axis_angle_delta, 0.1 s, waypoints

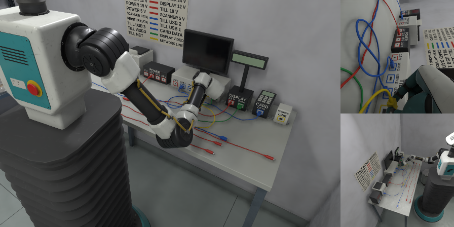R 562 -328 78, 70 -10 -70, 30 94 16, 3, tips 17 33 124, 16 57 126, 7 45 63, -10 43 56, -22 42 51. Base. Camera -455 -552 695, 75 29 -59, 38 -92 3

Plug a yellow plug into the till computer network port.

position: 0.5 0.9 0.1; rotation: 0.18 -0.03 0.98 2.3; gripper: 0.0; thumb: 0.1 1.7 -0.6; index: 0.3 -1.7 -0.7; middle: 0.0 0.0 0.0; ring: 0.0 -0.1 0.0; little: 0.1 -0.1 0.0
base: 0.0 0.0 0.0
